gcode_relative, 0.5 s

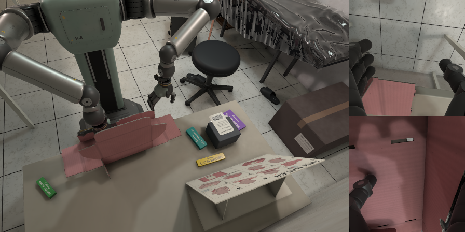R 519 -55 29, -15 8 -99, -99 -3 15, 94, tips 0 -57 145, 23 54 146, 0 55 147, -23 55 147. L 414 247 25, 1 -7 -100, -3 100 -7, 100, tips 0 60 145, 23 -58 147, 0 -58 147, -23 -58 146. Base. Camera 1057 -25 898, -51 28 -81, 39 92 7

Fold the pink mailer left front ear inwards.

T1 G91 G1 X0.3 Y-0.2 Z-0.2 A0.0 B0.0 C0.0 S94.0
T1 M100 (thumb) 0.0 2.1 0.0
T1 M100 (ring) 0.0 -0.1 -1.1
T2 G91 G1 X50.1 Y-22.2 Z0.9 A0.0 B0.0 C0.0 S100.4
